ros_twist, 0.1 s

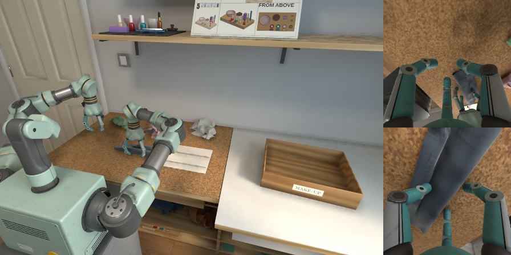R 517 -4 17, -1 0 -100, -100 2 1, 71, tips 0 -43 146, 38 22 146, -38 22 146. L 530 227 119, 0 0 -100, 100 9 0, 44, tips 0 30 146, 26 -15 147, -26 -15 147. Base. Camera -306 -514 666, 85 22 -47, 26 -97 1

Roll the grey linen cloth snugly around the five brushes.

right_twist: {linear: {x: 0.010, y: 0.003, z: 0.000}, angular: {x: 0.00, y: 0.00, z: 0.00}}
right_gripper: {position: 0.062}
right_thumb: {thumb_x: 0.000, thumb_y: 0.000, thumb_z: 0.000}
right_index: {index_x: 0.000, index_y: 0.000, index_z: 0.000}
right_middle: {middle_x: 0.000, middle_y: 0.000, middle_z: 0.000}
left_twist: {linear: {x: 0.000, y: 0.000, z: 0.000}, angular: {x: 0.00, y: 0.00, z: 0.00}}
left_gripper: {position: 0.044}
left_thumb: {thumb_x: 0.000, thumb_y: 0.000, thumb_z: 0.000}
left_index: {index_x: 0.000, index_y: 0.000, index_z: 0.000}
left_middle: {middle_x: 0.000, middle_y: 0.000, middle_z: 0.000}
cmd_vel: {linear: {x: 0.000, y: 0.000}, angular: {z: 0.00}}
